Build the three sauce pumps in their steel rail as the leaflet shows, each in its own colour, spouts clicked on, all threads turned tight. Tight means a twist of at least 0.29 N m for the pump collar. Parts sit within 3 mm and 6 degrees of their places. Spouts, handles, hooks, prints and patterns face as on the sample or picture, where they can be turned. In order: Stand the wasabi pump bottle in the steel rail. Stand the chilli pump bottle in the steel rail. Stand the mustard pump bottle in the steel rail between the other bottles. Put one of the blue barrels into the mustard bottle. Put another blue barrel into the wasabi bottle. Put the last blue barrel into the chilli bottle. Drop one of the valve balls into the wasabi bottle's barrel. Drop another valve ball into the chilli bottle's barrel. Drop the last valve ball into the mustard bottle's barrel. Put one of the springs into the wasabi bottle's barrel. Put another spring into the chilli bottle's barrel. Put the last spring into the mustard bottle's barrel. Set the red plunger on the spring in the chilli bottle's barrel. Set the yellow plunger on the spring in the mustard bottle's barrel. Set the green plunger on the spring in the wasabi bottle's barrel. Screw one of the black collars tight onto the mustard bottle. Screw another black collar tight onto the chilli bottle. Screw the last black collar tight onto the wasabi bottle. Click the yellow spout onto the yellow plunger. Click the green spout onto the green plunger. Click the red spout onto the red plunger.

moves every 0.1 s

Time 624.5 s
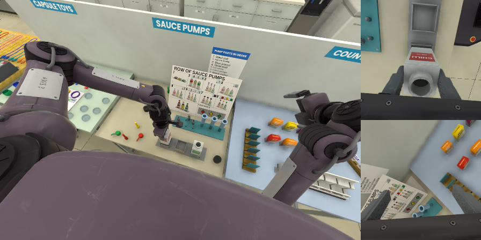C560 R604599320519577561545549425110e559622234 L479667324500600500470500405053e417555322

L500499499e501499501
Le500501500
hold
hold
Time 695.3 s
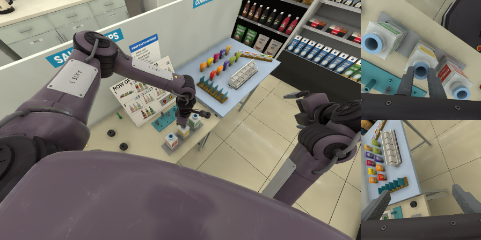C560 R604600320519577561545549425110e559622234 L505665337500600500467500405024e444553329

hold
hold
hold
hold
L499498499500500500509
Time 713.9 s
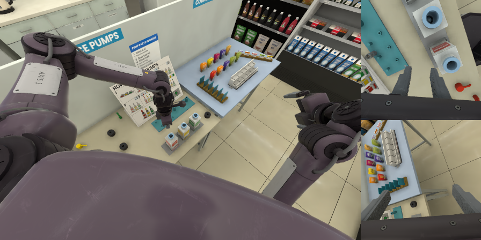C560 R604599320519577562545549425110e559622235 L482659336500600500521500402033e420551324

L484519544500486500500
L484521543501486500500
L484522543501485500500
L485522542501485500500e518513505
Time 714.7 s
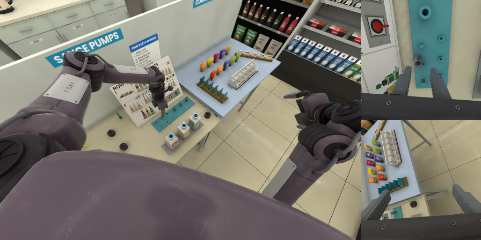C560 R604600319519577561545549425110e559622234 L469680371500600499559499420033e431564325

L497508506501496500500
hold
hold
hold
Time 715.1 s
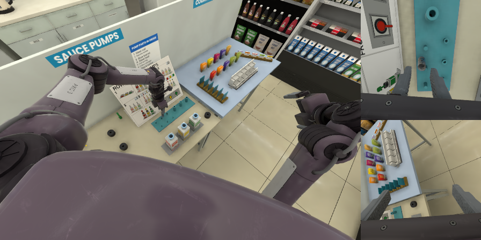C560 R604600319519577561545549425110e559622234 L468682373500600500561500421033e433566325

L501506498
L501513497
L501514497
L500512499
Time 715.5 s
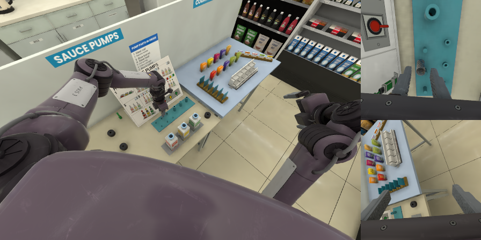C560 R604600319519577561545549425110e559622234 L469687372500600500561500421033e435569325

L500507498
L500501498
hold
L499499499500500500481
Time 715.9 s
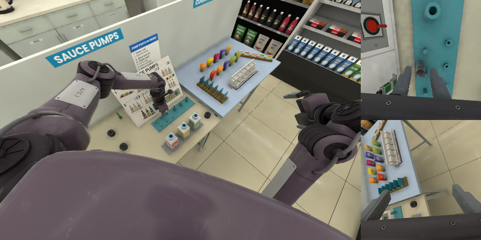C560 R604600319519577561545549425110e559622234 L468688372500600500561500421033e436570325

L500499499
hold
hold
hold
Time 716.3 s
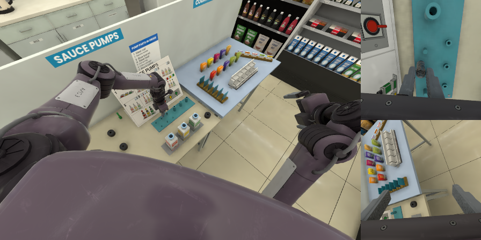C560 R604600319519577561545549425110e559622234 L469689372500600500561500421017e436570325

hold
hold
hold
L500488498500500500496
L500476498500502500500
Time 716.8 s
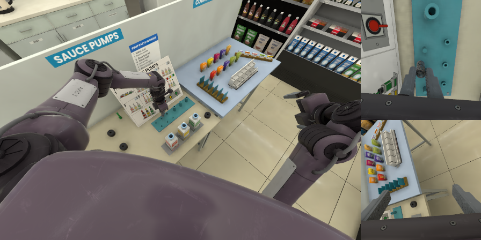C560 R604600319519577561545549425110e559622234 L468685372500600500561500421017e434569325

L502467497500507500500e490477503
L505463493500513500500e491473504
L510462488500517500500
L516465484500518500500
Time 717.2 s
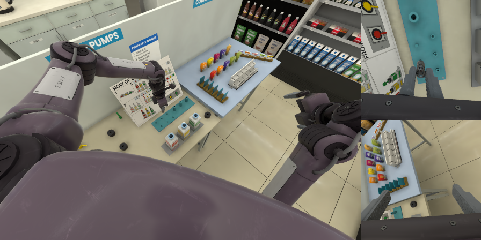C560 R604599319519577561545549425110e559622234 L472669369500600500543500410017e428558326

L520471480500517501500
L522475477500517501500
L525479474500518500500
L526482473499517500500
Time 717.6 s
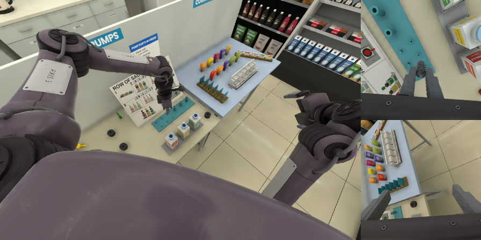C560 R604599320519577561545549425110e559622234 L481660360500600501520501402017e428551326

L527484473499517500500
L528486472500518500500e515490504
L528487472500518500500e518489504
L527488472500517500500
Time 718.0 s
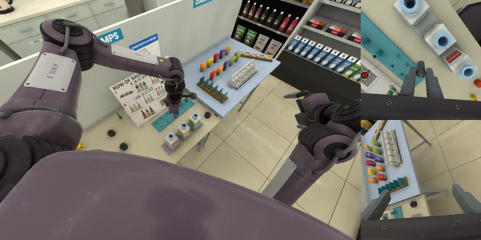C560 R604599320519577561545549425110e559622234 L493654349500600500493500400017e433546328

L527490473500516500500
L525493475500515500500
L518499481500512500500
L511503487500508500500
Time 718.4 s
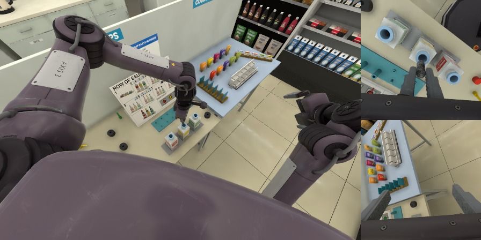C560 R604600320519577561545549425110e559622234 L504651338499600500470500405017e440545329

L505503493499504499500
hold
L499500499500500500500
hold
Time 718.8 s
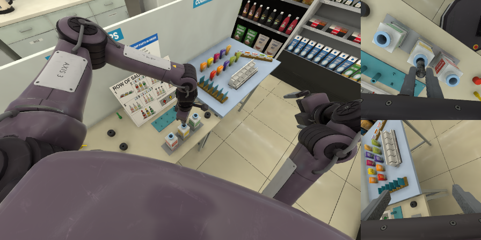C560 R604599320519577561545549425110e559622234 L505652337500600500468500405017e442546329

L500500499
L500503500
L501507500
L500512499
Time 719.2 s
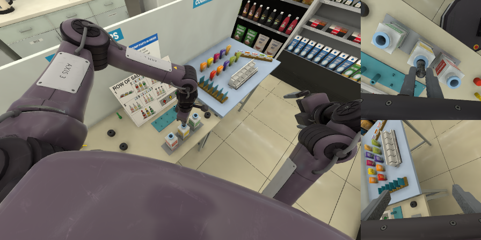C560 R604600320519577561545549425110e559622234 L506655337500600500468500405017e442547329

L500515499
L499516499
L499516499
L500514499e506507500
